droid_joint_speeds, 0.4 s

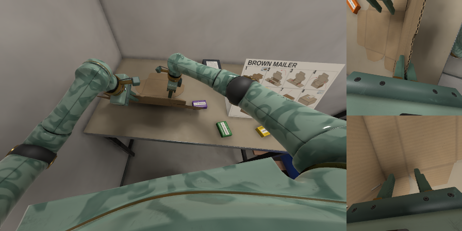R joints 70 10 -71 53 90 -89 -7, 606 -79 841, 11 14 -98, 95 -30 6, 48. L joints 49 27 -44 110 85 -113 -18, 503 98 946, 30 -30 -90, -88 27 -39, 3. Torso joints 338. Base. Camera 133 -12 1359, 51 -9 -85, -17 -98 0

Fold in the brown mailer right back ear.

[0.16, 0.56, -0.14, 0.96, 0.25, -0.57, 0.68, 0.00, -0.46, 0.19, -0.07, 0.52, -0.28, 0.03, 0.30, 1.00, -0.003, 0.000, 0.000, 0.000]
